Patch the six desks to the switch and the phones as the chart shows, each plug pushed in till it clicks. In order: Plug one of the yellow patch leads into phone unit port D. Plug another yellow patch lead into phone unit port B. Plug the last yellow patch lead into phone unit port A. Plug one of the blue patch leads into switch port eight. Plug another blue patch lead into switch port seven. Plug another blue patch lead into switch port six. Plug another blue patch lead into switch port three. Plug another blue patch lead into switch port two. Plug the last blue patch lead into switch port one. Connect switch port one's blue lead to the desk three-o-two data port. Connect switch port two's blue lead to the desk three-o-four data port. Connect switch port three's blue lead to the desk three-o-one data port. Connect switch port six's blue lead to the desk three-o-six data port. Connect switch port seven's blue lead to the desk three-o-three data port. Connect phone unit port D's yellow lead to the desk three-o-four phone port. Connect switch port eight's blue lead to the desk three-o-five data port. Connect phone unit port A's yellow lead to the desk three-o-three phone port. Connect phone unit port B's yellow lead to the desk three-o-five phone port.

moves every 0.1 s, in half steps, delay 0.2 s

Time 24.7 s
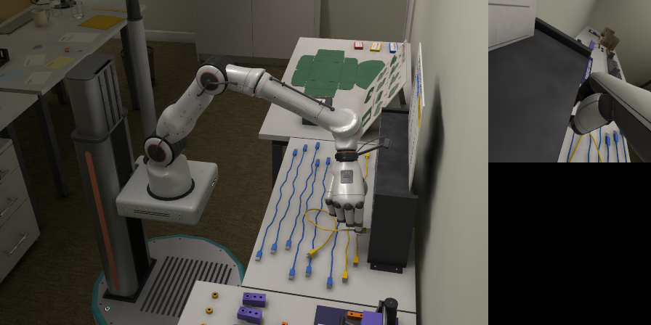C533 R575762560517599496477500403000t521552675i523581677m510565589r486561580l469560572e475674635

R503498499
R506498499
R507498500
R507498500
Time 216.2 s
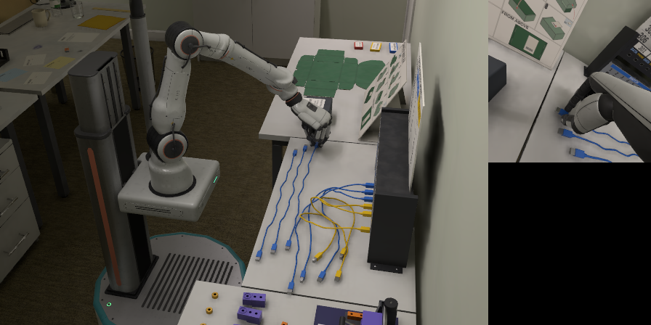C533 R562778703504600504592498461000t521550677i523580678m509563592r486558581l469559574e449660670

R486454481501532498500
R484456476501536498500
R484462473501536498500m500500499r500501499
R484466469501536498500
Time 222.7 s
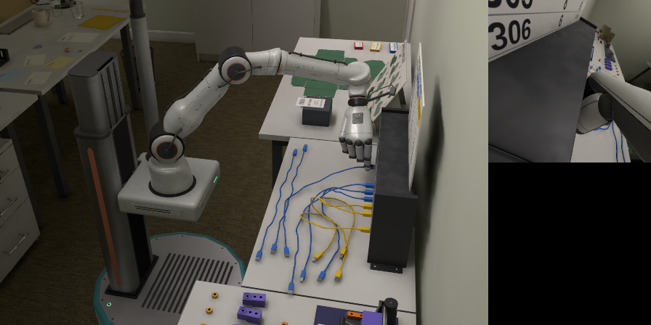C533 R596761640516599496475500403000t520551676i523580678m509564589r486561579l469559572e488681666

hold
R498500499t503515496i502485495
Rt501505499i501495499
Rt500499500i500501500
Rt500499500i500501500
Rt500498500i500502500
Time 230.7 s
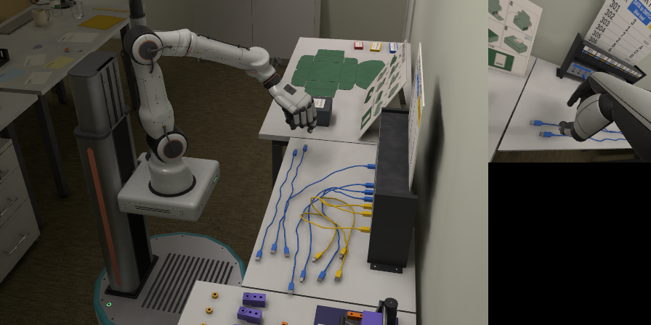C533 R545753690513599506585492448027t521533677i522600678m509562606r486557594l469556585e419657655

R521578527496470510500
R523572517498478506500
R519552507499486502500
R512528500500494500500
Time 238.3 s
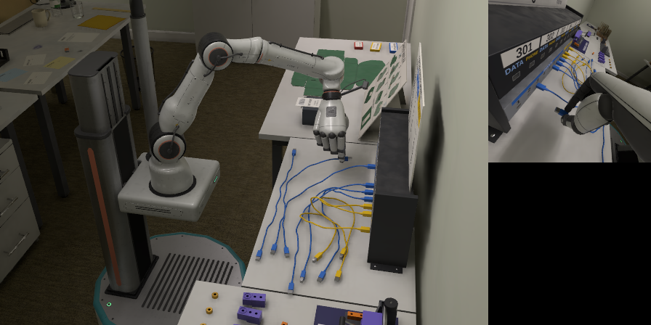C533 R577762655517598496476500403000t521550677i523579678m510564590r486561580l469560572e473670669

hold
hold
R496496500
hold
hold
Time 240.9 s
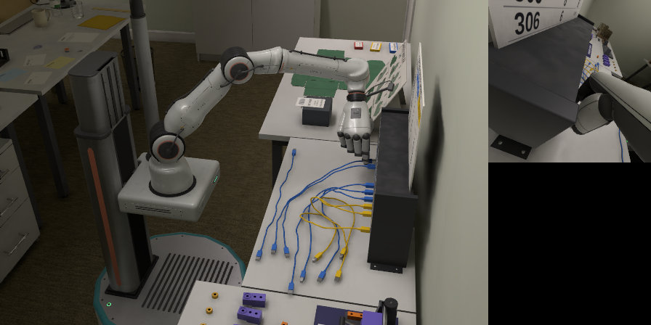C533 R597762649517598495472500404000t521550676i523579678m510564590r486561580l469560572e489683670

hold
R503498499
R507498497
R507498497t504520494i503481492
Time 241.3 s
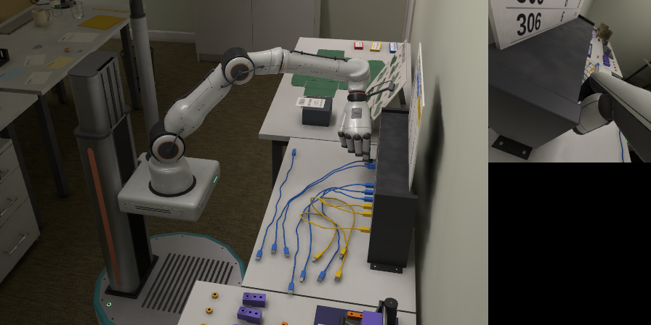C533 R597762649517598495472500404000t521550676i523579678m510564590r486561580l469560572e490683670

R507496497
hold
R502498497
hold
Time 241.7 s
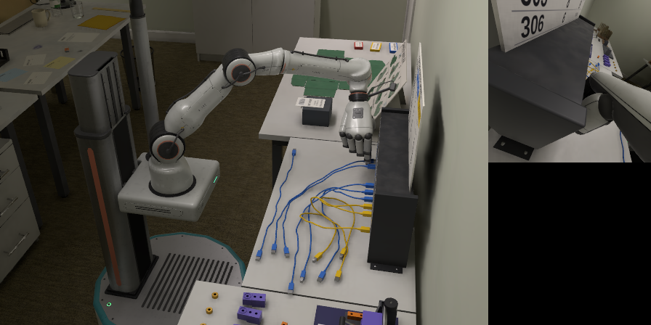C533 R598762649517598495472500404000t520550676i523580678m510564590r486561580l469560572e491684670

hold
hold
R500498500t504515496i502485495
Rt502505499i501495499
Rt500499500i500501500
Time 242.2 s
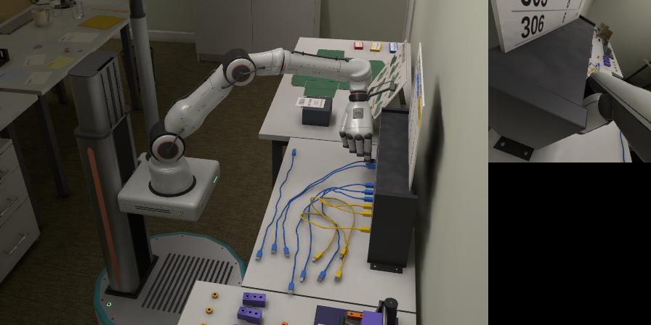C533 R598762649517598495472500404000t520550676i523579678m510564590r486561580l469560572e491684669

Rt500499500
Rt500498500i500501500
Rt501498500i500502500
Rt500497499i499503499
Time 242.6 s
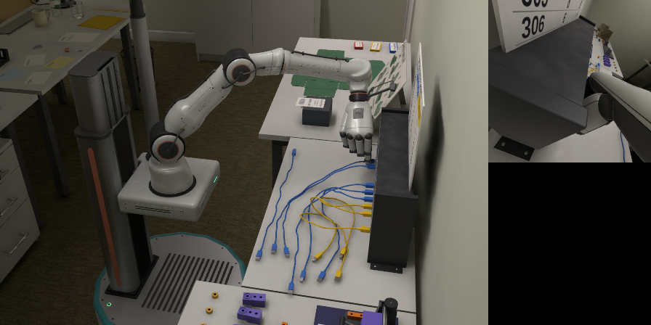C533 R599762649517598495472500404003t520549677i523581678m510564590r486561580l469560572e491684670

Ri499503499
Rt500499500i499504500
hold
R497498498
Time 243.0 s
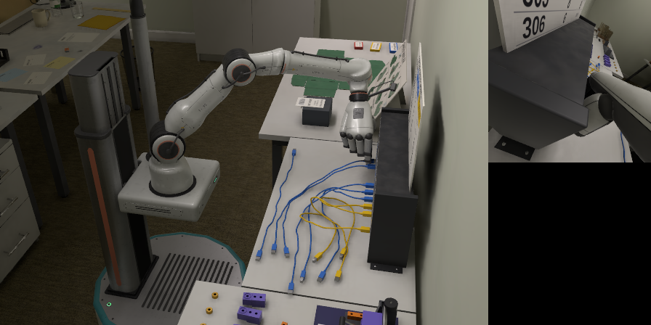C533 R599762649517598495472500404006t520546676i523583677m510564590r486561580l469560572e491684670

R494498498499500494500
R488500500496500488500i499504501
R483502501494498480500
R482502503493498474500
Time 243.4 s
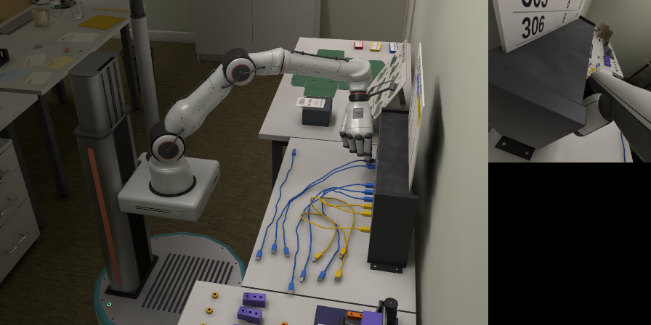C533 R599762649519598495473500404007t520546677i522584677m510564590r486561580l469560572e490683670

R479502503494496472500
R480502506494496472500t501503500i500500501m499498516r500496514l501496512
R482502505495498478500t501506500i500496500
R486502503495500485500i501494500
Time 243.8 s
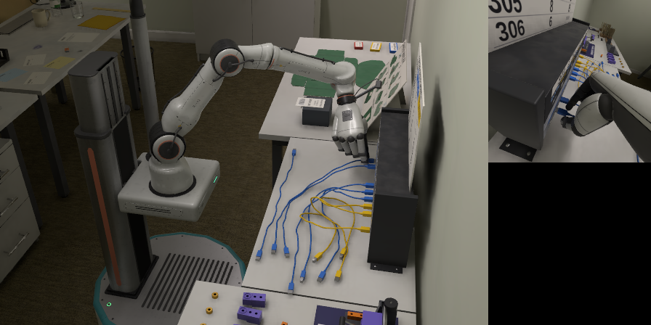C533 R596763650536593490475500403009t520546677i522587678m510564590r486561580l469560572e480675670

R493500500498500492500t501505500i501493500
Rt501504500i501494500
R499496497t500504500i500494500
Rt500504500i500499499
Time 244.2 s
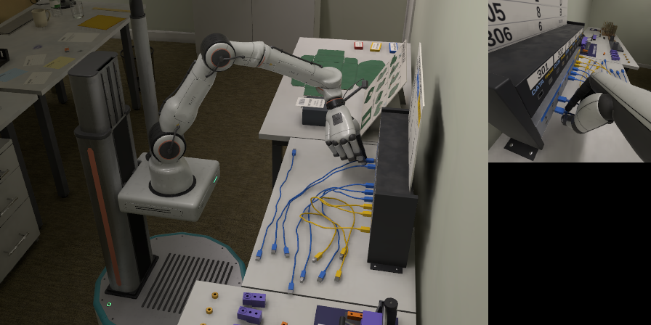C533 R595763651547587488476500403000t521552677i523582679m509562605r486557593l470556584e474671670

Rt500503499i501494498
Rt501512496i502485495m500500496r500501497l501500497
Rt502519493i504477492r500500496l501501496
Rt502518494i504480493m500500495r500500496
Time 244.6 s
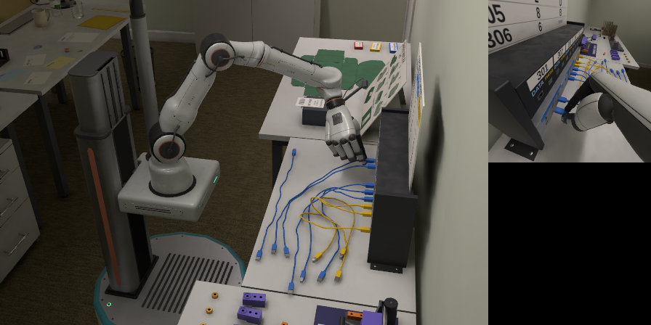C533 R595763651547587488476500403000t521555677i523580679m509562605r486557594l470556584e474671670

Rt502520493i504478492m500500495r500500496l501501496
R501496498r500500496
R503496499m500500496r500501496l501501497
R507496500t502521493m500500496r500501496l500501497
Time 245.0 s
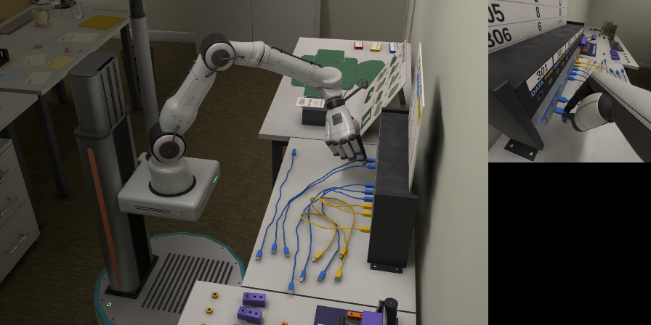C533 R594763650547587488475500403000t522555677i524577679m509562600r486557589l470557580e474671670

R512496500
R514496497m500500496r499501496l500501497
R517496496i504477491m500500496r499501496l500501497
R520496498
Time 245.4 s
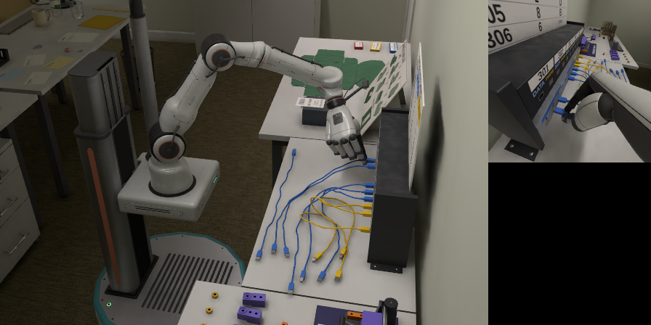C533 R595763651547588488475500403000t521555677i523578679m509562594r486558584l470558576e475672670

R522498500m500501497r500502498l500501498
hold
hold
R506498499
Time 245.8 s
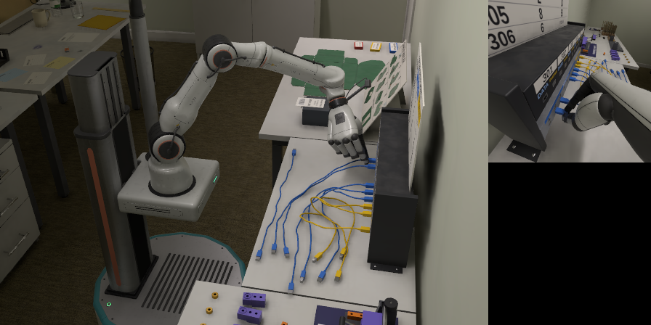C533 R596763650546588488474500403000t520556677i523578679m509563591r486559580l469559573e477672670

R498498499r499501499
R497498498t503514495i503484494m500500503r500500502l501499502
Rt501502498i500497497m500498510r500499505l501498504
R500498500500498500500t500493500i499507499m500499508r500497511l501497510
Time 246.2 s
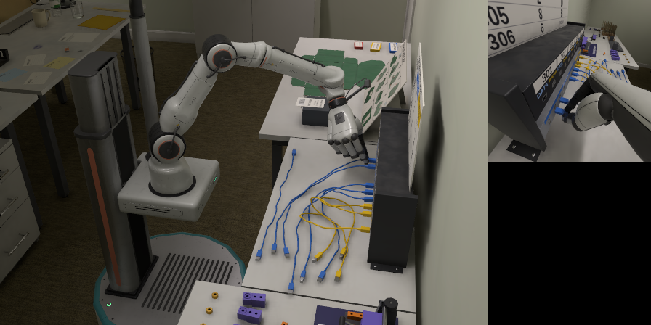C533 R596762650547587488475500403000t521556677i523578679m509564589r486560580l469560572e476672670

Rt500492500i499508499m500499511r500498507l501498506
R498496499t500492500i499508500m500500508l500499503
Rt500497500i499504500m500499505r500500503l500500502
Rm500500502
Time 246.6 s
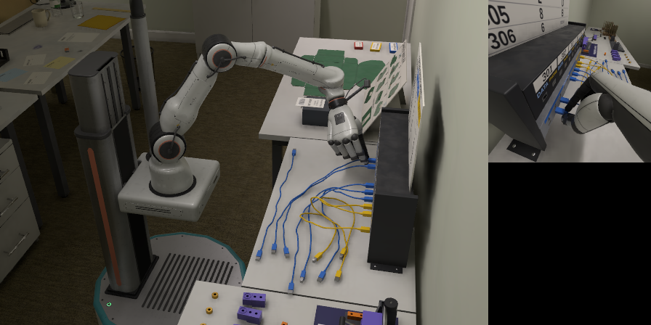C533 R596763650547587488476500403001t521550676i523582677m509562600r486558589l470556580e476672670

Ri500499501r500500503l500500502
Rt500501500r500500503l500500502
hold
hold
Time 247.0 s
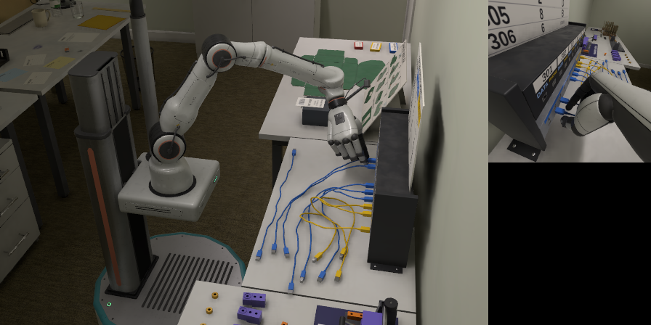C533 R596762650547587488476500403006t521547676i522586678m509562605r486558592l469556582e475672670

Rl501499501
R496496500
R490482501
R478464505t500497500i499503499
R456450510500498500500t500492500i499508499
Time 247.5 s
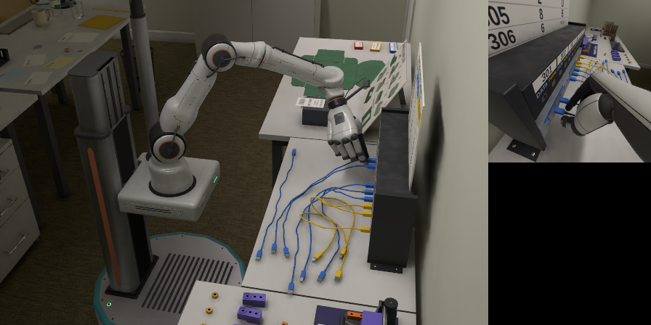C533 R596762650547587488476500403005t521548676i522585679m509562605r486557594l470555585e475672670

R435446516499496502500t500487500i499514500
R424456523497484505500t500488500i499513500
R420476530495474508500
R423492532494468510500i500503500
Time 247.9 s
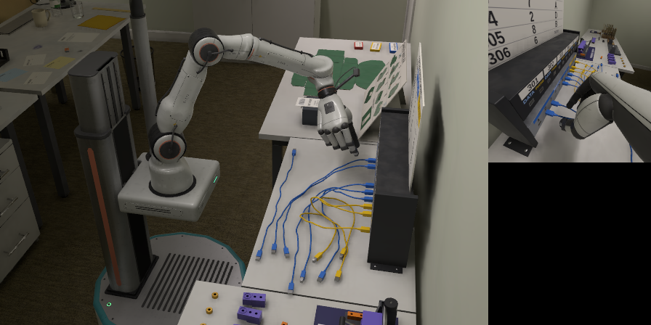C533 R586752653547587489479499402019t521538676i522595678m509562606r486557594l470555585e466666669

R430496532495466511500
R434498529495466511500
R439498530495466511500
R443500530494466510500
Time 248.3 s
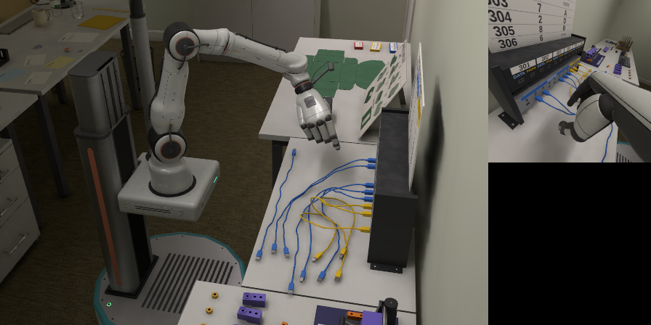C533 R570750661543590496504494400027t521533676i522600678m509562606r486557594l470555585e447659666

R447500531494466510500
R450500530494466513500
R455500530494466513500
R460500529495466511500
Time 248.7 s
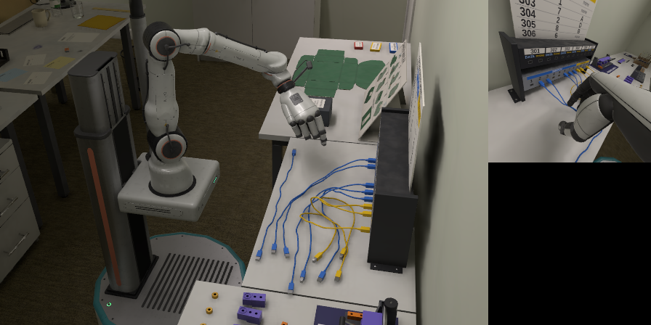C533 R557751668536593501530490405027t521533676i522600678m509562606r486557594l470555585e433657661

R462502530496464510500
R465502530496466510500
R464502531495466511500
R464502531495466511500
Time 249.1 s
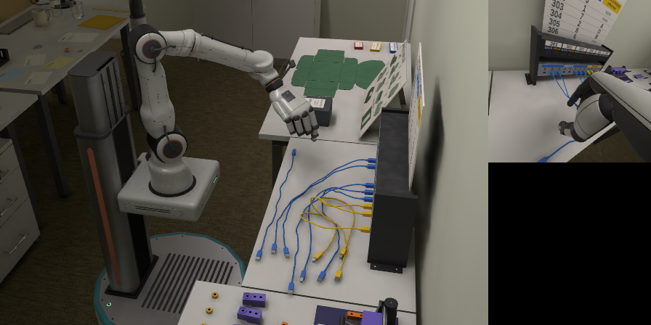C533 R548751675528596505555489417027t521533676i522600678m509562606r486557594l470555585e422657656

R462500530495464511500
R462502530494464510500
R465504532494466510500
R474518531495466511500
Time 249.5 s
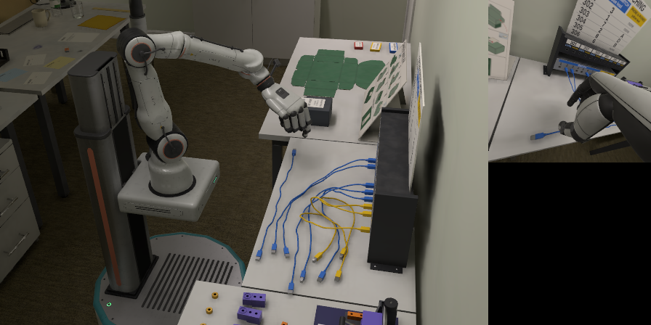C533 R540752683518598506575490435027t521533676i522600678m509562606r486557594l470555585e414658652

R484532525496466510500
R500560519496466510500
R515578514496470510500
R521570508497480508500
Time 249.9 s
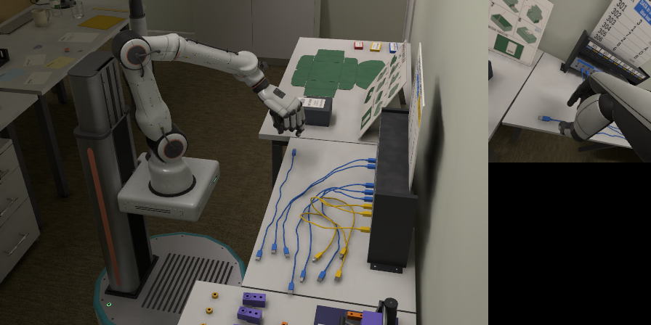C533 R534758689510599505590493457027t521533676i522600678m509562606r486557594l470555585e411659650

R518550505501486503500
R510526499
R502508497
hold
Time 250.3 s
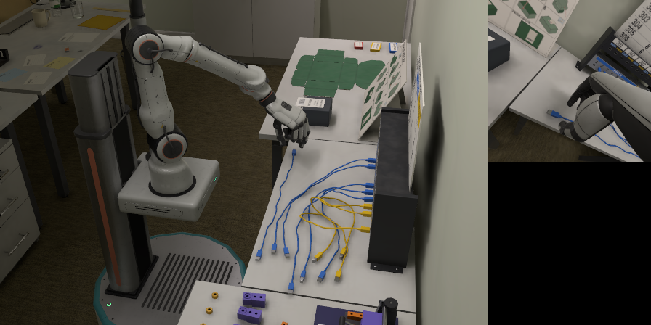C533 R538771691504600504596498472027t521533676i522600678m509562606r486557594l470555585e420657655

hold
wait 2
R501500498
R502500497
hold
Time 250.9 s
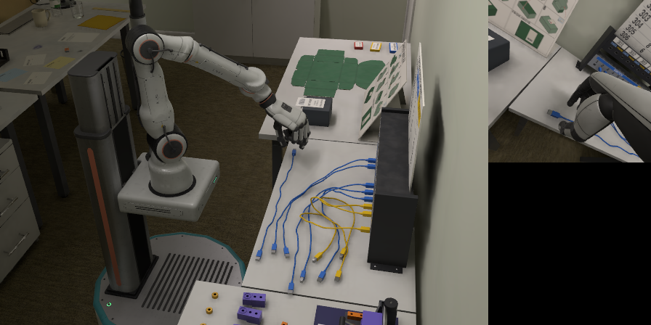C533 R538772691504600504596497471027t521533676i522600678m509562606r486557594l470555585e420657656

hold
hold
R501506503499494502500t501506500i500495500
R503512507499488502500t500511500i500489500
R505516508500486500500t500503500i500497500r500500499
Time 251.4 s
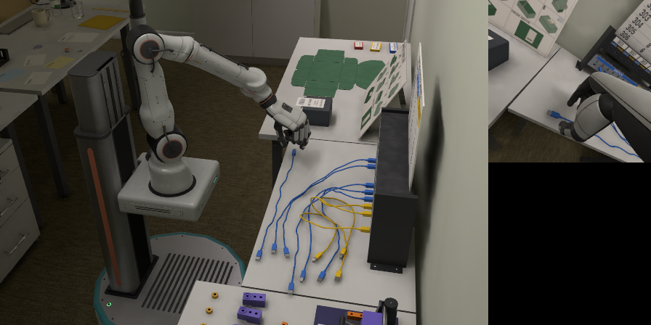C533 R538772691504600504596497471027t521533676i522600678m509562606r486557594l470555585e421657656

R503516507501488498500t501509498i501491498m500500497r500500497l500501497
R501516506500490500500t500501500i500497500m499500500r500499500l501500500
R501516503502494501500m500500501r500500501l500500501
R501518503t499500501i499500501m500500502
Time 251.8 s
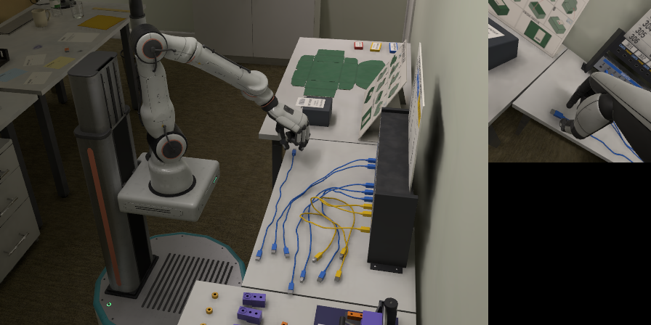C533 R539775692503600504598497480016t521540676i522593678m509562605r486557593l470556584e423657657

R500518500501498498500t500503500i500496499m501500500r500500499l500501500
R500518500t501512497i501488496m500500496r500500496l500501497
R498516499500500500500t500501500i500498500m499500500r499500500l501500500
Rt501505499i501495499m499500498r500500499l500500499
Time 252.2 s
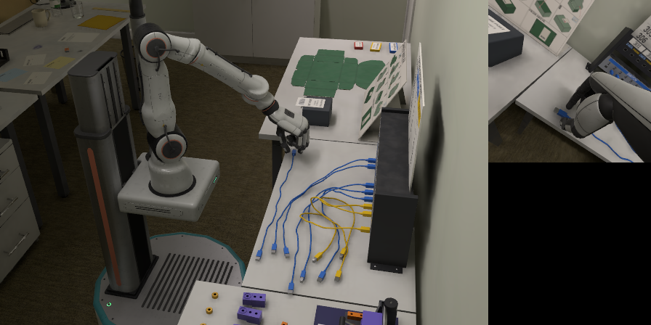C533 R540779693503600505599498483011t521543676i522589678m509562605r486557594l470556585e426657658

R498502499t500508498i501492498m500500496r500501496l500500496
Rt501506499i501493498r500500496l501501496
Rt500498501i499502501m500500495r500500496l502501496
Rt500496501i499505501m500500496r500501496l501501497
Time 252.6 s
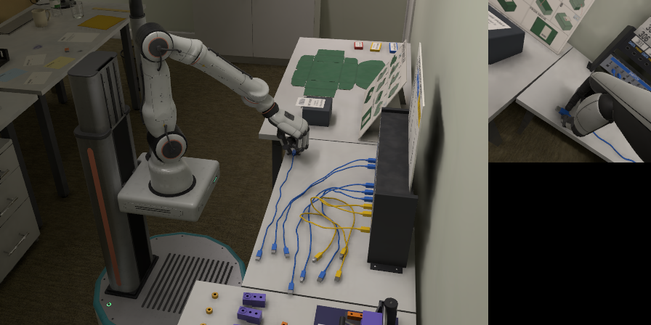C533 R539781694503600505599498483001t522550675i523582676m509562602r486557591l469556582e427657659

Rt500502500i500498500r500501497
Rt501509498i502490497m500500497r500501497l500500498
Rt502514496i503485495m500501496r499501497l500501498
Ri502487495m500500496r499501497l500501497
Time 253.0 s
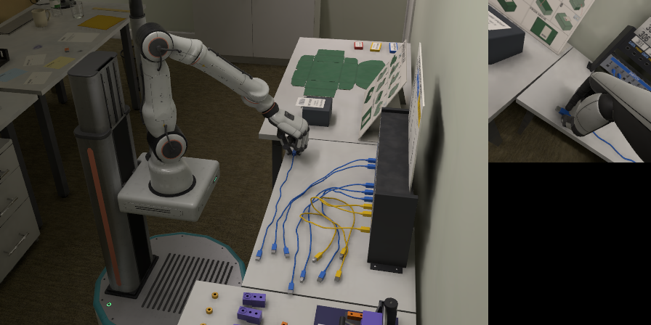C533 R540781694503600505599498483002t522550675i522584677m509562597r486558586l470558577e427657659

Rt502516495i502486495m500501496r500501497l500501497
Rm500501497r500501497
Rm500501497r500502498l500501498
Rr499502498
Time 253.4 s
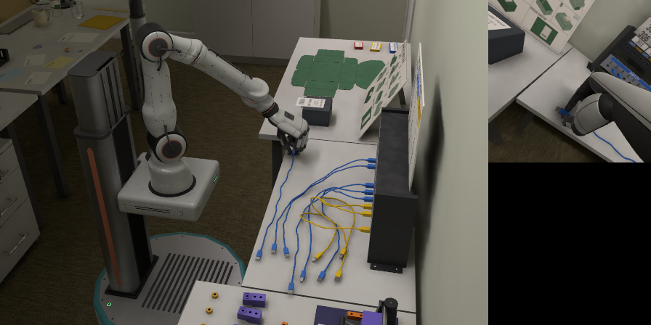C533 R539781694503600505599498483000t522551675i523580676m509563592r486559582l469559574e427657659

R501500498
R501490498
R499476497500502500500
R499460497501508498500
